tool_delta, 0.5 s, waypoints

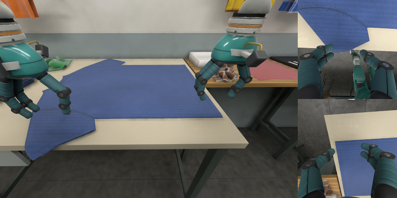R 190 182 283, -1 100 0, -100 -1 0, 65, tips 0 -41 146, 12 42 147, -12 42 147. L -242 188 222, 1 100 0, 100 -1 1, 66, tips 0 41 146, 12 -42 147, -12 -42 147. Base. Head 0 35. Camera 1059, 0 58 81, 100 0 0

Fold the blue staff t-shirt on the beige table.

R481487541500500500486t500506500i500494500m500494500 L494496533500500500484t500493500i500509500m500509500 B500500500
